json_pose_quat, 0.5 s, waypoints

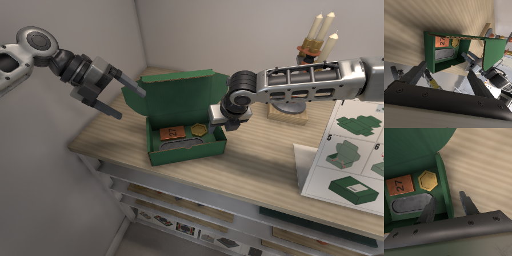R 490 -191 69, 34 3 -94, 1 -100 -2, 55. L 523 73 186, -7 -66 -74, -11 -74 67, 99. Base. Head -12 46. Camera 119 -16 483, 68 -15 -72, -21 -98 0
{"right": {"position": [0.490, -0.191, 0.069], "rotation": [0.013, -0.985, -0.002, -0.171], "gripper": 0.055}, "left": {"position": [0.523, 0.073, 0.186], "rotation": [0.358, 0.932, -0.065, -0.010], "gripper": 0.099}, "base": [0.000, 0.000, 0.000], "head": [-0.210, 0.801]}

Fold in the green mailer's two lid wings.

{"right": {"position": [0.505, -0.233, 0.150], "rotation": [0.138, -0.957, -0.196, -0.164], "gripper": 0.059}, "left": {"position": [0.550, 0.118, 0.216], "rotation": [0.314, 0.848, -0.407, 0.131], "gripper": 0.091}, "head": [-0.212, 0.801]}
